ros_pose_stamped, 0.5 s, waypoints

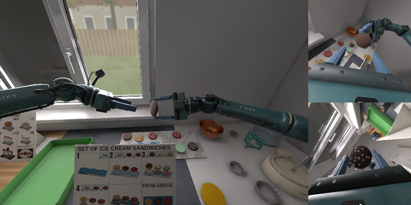R 500 -43 392, 21 96 -19, -65 -1 -76, 69. L 483 65 420, 22 -88 -43, -91 -34 22, 80. Base. Head -4 28. Camera 120 -6 623, 88 -6 -47, -7 -100 0
right_pose: {position: {x: 0.4996, y: -0.0427, z: 0.3921}, orientation: {x: -0.695, y: 0.335, z: 0.146, w: 0.619}}
right_gripper: {position: 0.0689}
left_pose: {position: {x: 0.4833, y: 0.0646, z: 0.4200}, orientation: {x: 0.727, y: -0.432, z: 0.378, w: 0.378}}
left_gripper: {position: 0.0800}
base: {forward: 0.0000, left: 0.0000, turn_left: 0.000}
head: {pan: -0.067, tilt: 0.487}

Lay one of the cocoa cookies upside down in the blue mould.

right_pose: {position: {x: 0.4781, y: -0.0091, z: 0.4256}, orientation: {x: -0.612, y: 0.361, z: 0.204, w: 0.673}}
right_gripper: {position: 0.0665}
left_pose: {position: {x: 0.4702, y: 0.0365, z: 0.4498}, orientation: {x: 0.696, y: -0.387, z: 0.425, w: 0.431}}
